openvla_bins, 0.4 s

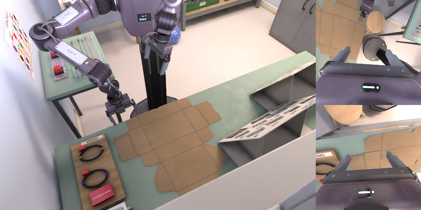R -157 61 1042, 23 67 70, 90 -43 12, 110. L -15 -183 944, -22 65 72, -59 -68 43, 110. Base. Camera 1764, -6 -63 -78

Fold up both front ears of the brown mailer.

128 128 128 128 128 128 255 139 147 137 154 35 39 255 128 128 128
